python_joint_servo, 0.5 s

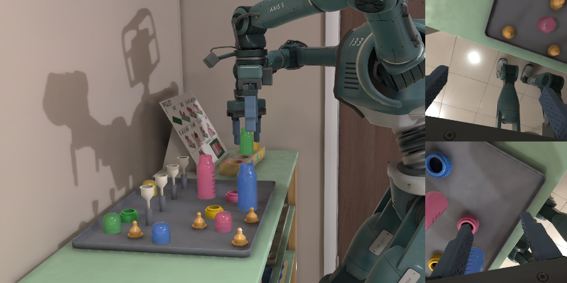R joints 91 51 -97 116 -92 84 -59, 404 -198 167, 0 -1 -100, -82 -57 0, 58. L joints -30 123 39 121 116 -79 48, 367 273 294, 0 0 -100, 0 -100 0, 110. Torso joints 388. Base. Camera 314 1415 468, 12 -98 -19, -99 -11 -3
right.servo_j([1.594, 0.898, -1.693, 2.032, -1.610, 1.474, -1.036])
right.gripper.move(0.058)
left.servo_j([-0.526, 2.155, 0.675, 2.115, 2.033, -1.372, 0.837])
left.gripper.move(0.110)
torso.move(0.388)
base.move(0.000, 0.000, 0.000)

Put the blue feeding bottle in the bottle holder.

right.servo_j([1.578, 0.517, -1.670, 1.912, -1.602, 1.479, -0.775])
left.servo_j([-0.525, 2.155, 0.675, 2.115, 2.035, -1.373, 0.836])
torso.move(0.387)
